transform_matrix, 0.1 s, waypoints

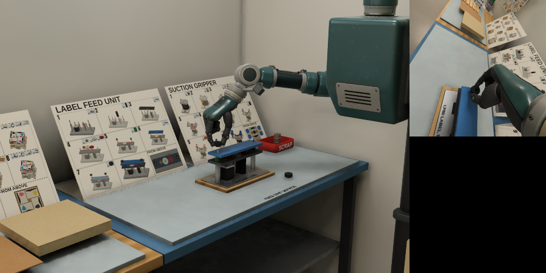R 545 -5 153, 1 1 -100, 35 94 1, 10, tips 15 30 124, 15 63 125, 6 45 63, -10 43 56, -22 42 51. Base. Camera -529 1175 597, 67 -70 -26, -72 -69 0
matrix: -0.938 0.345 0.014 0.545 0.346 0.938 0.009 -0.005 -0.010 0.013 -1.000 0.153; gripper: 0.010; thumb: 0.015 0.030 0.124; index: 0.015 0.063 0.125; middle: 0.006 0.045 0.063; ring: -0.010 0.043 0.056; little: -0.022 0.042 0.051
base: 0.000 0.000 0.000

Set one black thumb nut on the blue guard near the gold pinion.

matrix: -0.935 0.354 0.016 0.545 0.354 0.935 0.010 -0.006 -0.011 0.014 -1.000 0.147; gripper: 0.000; thumb: 0.016 0.044 0.120; index: 0.017 0.051 0.121; middle: 0.006 0.044 0.063; little: -0.021 0.041 0.051
base: 0.000 -0.001 0.000
